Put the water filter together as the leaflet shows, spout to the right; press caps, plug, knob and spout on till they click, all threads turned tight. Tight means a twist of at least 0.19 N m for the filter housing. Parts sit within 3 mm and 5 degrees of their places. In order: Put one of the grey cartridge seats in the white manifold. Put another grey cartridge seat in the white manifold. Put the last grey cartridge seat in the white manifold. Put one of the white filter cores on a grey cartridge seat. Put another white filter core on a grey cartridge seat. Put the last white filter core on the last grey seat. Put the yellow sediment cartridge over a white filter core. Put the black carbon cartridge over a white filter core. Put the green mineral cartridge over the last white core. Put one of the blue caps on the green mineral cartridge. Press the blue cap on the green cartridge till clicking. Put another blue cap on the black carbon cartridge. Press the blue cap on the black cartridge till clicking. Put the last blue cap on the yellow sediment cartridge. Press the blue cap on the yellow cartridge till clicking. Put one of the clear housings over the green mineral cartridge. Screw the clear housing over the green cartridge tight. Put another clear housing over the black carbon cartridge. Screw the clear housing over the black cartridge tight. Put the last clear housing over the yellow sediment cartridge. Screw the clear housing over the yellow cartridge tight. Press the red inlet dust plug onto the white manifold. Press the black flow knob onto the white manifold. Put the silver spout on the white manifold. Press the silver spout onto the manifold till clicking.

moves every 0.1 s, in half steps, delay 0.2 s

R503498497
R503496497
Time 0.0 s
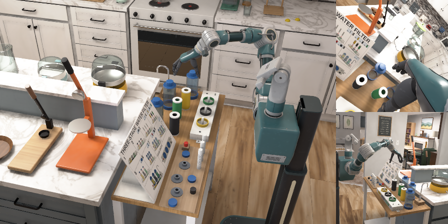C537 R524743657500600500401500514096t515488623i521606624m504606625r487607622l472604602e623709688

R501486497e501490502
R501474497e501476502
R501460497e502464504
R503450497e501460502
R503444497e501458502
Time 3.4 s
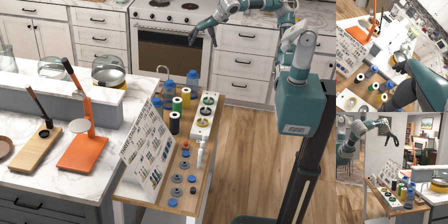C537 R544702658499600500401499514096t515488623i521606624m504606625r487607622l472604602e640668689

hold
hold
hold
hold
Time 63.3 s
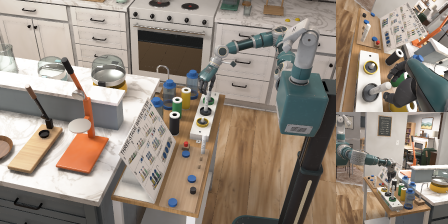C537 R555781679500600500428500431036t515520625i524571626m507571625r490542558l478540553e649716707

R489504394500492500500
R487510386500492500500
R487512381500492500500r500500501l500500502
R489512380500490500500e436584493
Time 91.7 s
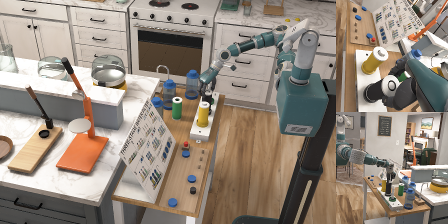C537 R555785679500600500418500443046t515513624i524574626m506575625r490543556l478541551e650714707

R501506497
R501508497
R500508496
R500506496
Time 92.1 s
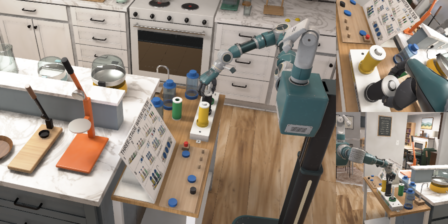C537 R555787679500600501412500452046t515513624i524574626m506575625r490543556l478541551e651712707

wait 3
R503498497t501512499i499494499m500494498
Rt499500500i500499500m500499500
Rt500499500i500501500m500501500
R501496497t500499500i500502500m500502500
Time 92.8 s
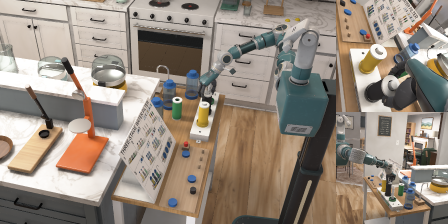C537 R555788679500600501412500452047t515513624i524574626m506575625r490543556l478541551e650713707

R501488497t500499500i500503500m500502500
R501476497t500498500i500503500m500503500
R503462497t500493500i500510500m500509500r500499504l500500502
R498454496t500492500i500512500m500512500l500499503
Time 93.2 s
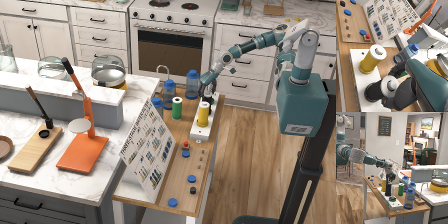C537 R555787679500600501412500452052t515510625i524577626m506577625r490543556l478541551e650713707

R486454497500496500500t500495500r500498507l501498506
R467462499500490500500t500499500
R438486499498478501500r500501503l500500503
R412510499500470500500r500500502l500500502
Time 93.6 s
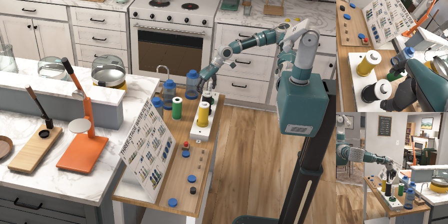C537 R553778679500600501413500450071t515503625i524589626m506589625r490541562l479540556e651711706

R397524499500466500500r500500502l500500502e385646491
R393526499500466500500r500499502
R396524497501466502500
R404528494503466501500l500500501
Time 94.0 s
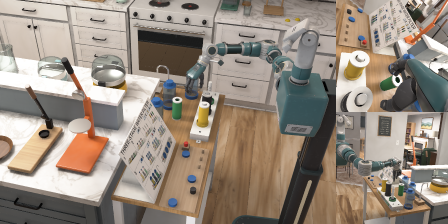C537 R533781680500600500427500432071t515504625i524590626m506589625r490541565l479539559e629740706

R424534496503472501500
R446540497502482499500
R476538500500492500500
R493528499501498502500
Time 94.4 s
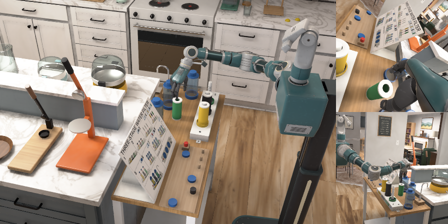C537 R517787679500600500441500419071t515504625i524590626m506589625r490541566l478539560e611749699

R502516499
hold
hold
hold
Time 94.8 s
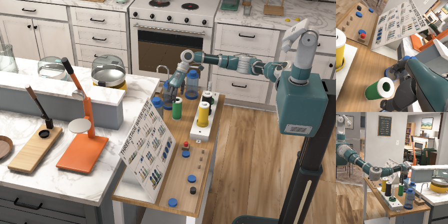C537 R515792680500600500443500418071t515504625i524590626m506589625r490541566l478539560e607752696

R502516495t500504500i499496500m500495500
R502532495
R502538495i500496500m500495500
R501528497t500504500i500496500m500495500
R504516498i500496500m500495500
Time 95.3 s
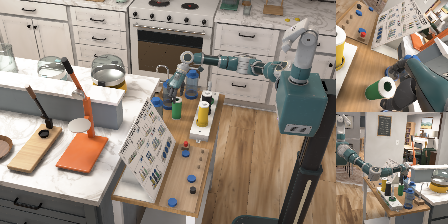C537 R515795679500600500443500418065t515507625i523587626m506586625r490541566l478539560e607753695

Rt500504500i500496500m500495500
Rt500504500i500496500m500495500
R501496497t500504500i500496500m500495500
Rt500504500i500495500m500495500
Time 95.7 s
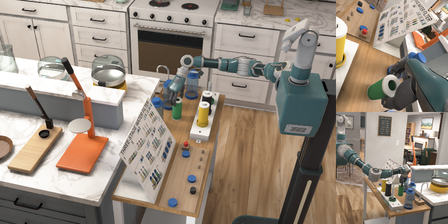C537 R515799679500600500443500418056t515510625i524582626m506580626r490541566l478539560e607755695

R501498497t500499500i500495500m500500499
Ri500494500
Rt500504499i500498499m500497499
Rt501514499i500496499m500493499r500500498l501500498
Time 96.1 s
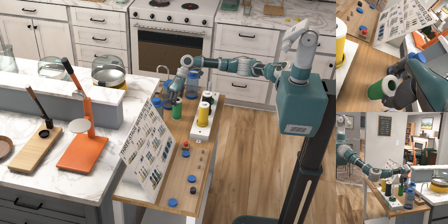C537 R515799679500600500443500418050t515512625i524577626m506577626r490541566l478539560e607755695

Rt502522497i499492498m500489498r500500497
Rt502523496i499490498m500489497l501500497
Rt502523496i499488498m500488497r500500497
Rr500500497l500500498
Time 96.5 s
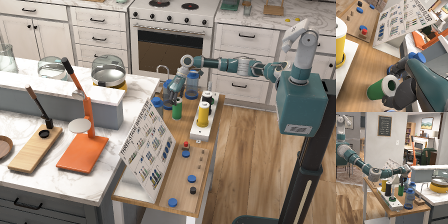C537 R515799679500600500442500418047t515514624i524576625m506576625r490541564l479539558e607755695

R503492497l500500498
R503480497t501523496r500500497l500500498
R510458502
R524434509i498489498r500501497l500501498
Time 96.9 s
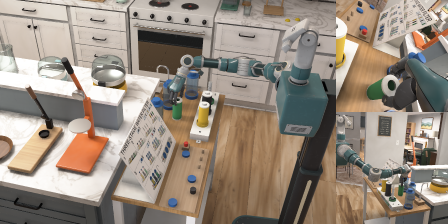C537 R515799679500600500443500418046t515514624i524575625m507575625r490540561l479539555e607755695

R541414519
R554406524e540456531
R561404530t502523496r499501498l500501498e547450532
R564406531
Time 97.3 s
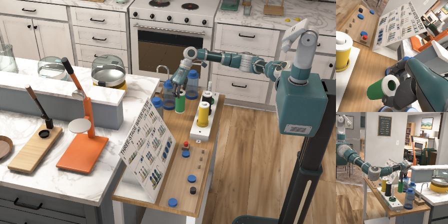C537 R520786682499600500442500418046t515514624i524575625m507575625r491541558l479540553e611751698

R565408533
R569412533
R574416535
R580424539
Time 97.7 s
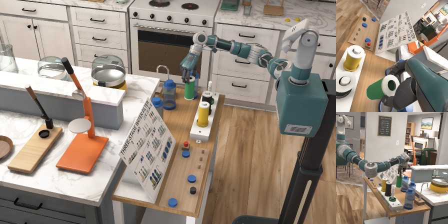C537 R533767689499600500442500418046t515514625i524575625m506575625r490542556l478541551e621741704

R584432542
R589442544
R586456541
R574476535
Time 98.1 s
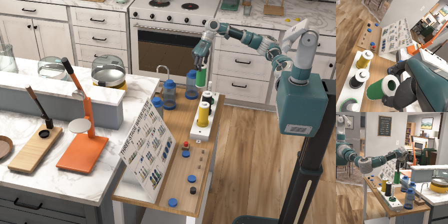C537 R551752698499600500443500418046t515514625i524575625m506575625r490542556l478541551e639727708

R552498523
R524516511
R507520501
R501512497
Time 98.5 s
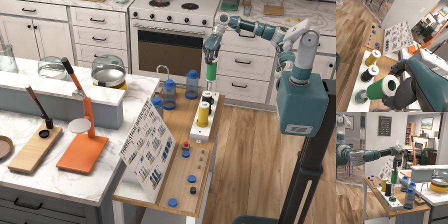C537 R562750704499600500442500418046t515514625i524575625m506575625r490542556l478541551e650716707

hold
hold
hold
R499502498
